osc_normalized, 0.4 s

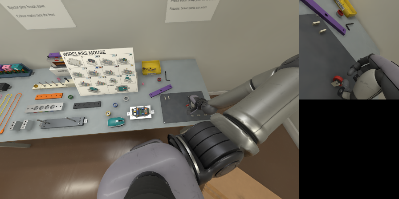R 290 -368 36, 0 0 -100, 97 -25 0, 5, tips 15 27 90, 15 52 92, 6 36 62, -8 34 55. Base. Head -20 64. Camera 109 -23 685, 42 -15 -90, -34 -94 0

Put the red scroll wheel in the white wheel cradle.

[0.006, -0.001, -0.090, 0.000, 0.000, 0.000, 0.87, 0.001, -0.006, 0.000, 0.000, 0.000, 0.000, 0.000, 0.000, 0.000, 0.000, 0.000, 0.000, 0.000, 0.000, 0.000, 0.000, 0.000]
